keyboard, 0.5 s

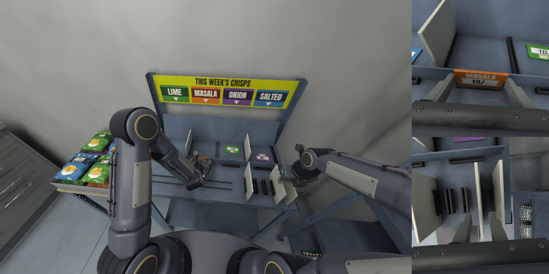R 338 547 285, 2 98 20, 99 0 -10, 30. L -29 635 453, 9 57 82, 99 0 -10, 89. Base. Camera 1543, 0 70 71, 100 0 0

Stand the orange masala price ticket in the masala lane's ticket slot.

R> f8 L> d1 f3 x17
